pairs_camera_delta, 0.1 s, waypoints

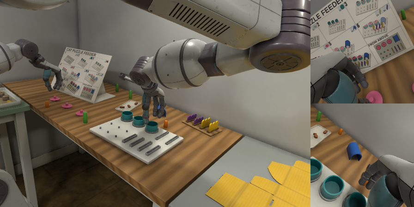R -14 57 947, -7 93 36, 53 -27 81, 66, tips 21 15 153, 34 101 155, 9 102 155. L -582 -93 1229, -8 93 36, -42 30 -86, 22, tips 21 -37 153, 34 -79 155, 9 -80 155. Base. Camera 473, 8 -93 -35

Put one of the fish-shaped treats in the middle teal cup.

R: position x=-7 y=-26 z=+4 rotation rx=-0.2 ry=-0.6 rz=-0.1 thumb thumb_x=+0 thumb_y=+0 thumb_z=+0 index index_x=+0 index_y=+0 index_z=+0 middle middle_x=+0 middle_y=+1 middle_z=+0 | L: position x=+0 y=+0 z=+1 rotation rx=-0.3 ry=+0.2 rz=+0.0 grip=-1 thumb thumb_x=+0 thumb_y=+0 thumb_z=+0 index index_x=+0 index_y=+0 index_z=+0 middle middle_x=+0 middle_y=+0 middle_z=+0 | base forward=-1 left=+0 turn_left=+0.0
